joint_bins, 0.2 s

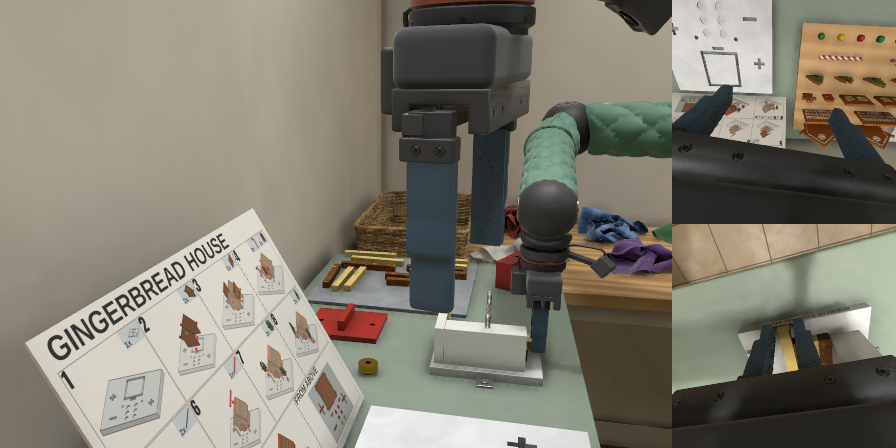R joints 88 28 -99 125 -98 83 -94, 546 34 29, 0 0 -100, -19 98 0, 22. L joints 29 105 -12 114 109 -100 21, 519 631 347, 0 0 -100, 0 100 0, 110. Torso joints 622. Base. Camera 436 968 453, 42 -87 -25, -90 -43 -2

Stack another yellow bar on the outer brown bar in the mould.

128 132 127 134 127 128 131 51 128 128 128 128 128 128 128 255 128 128 128 128
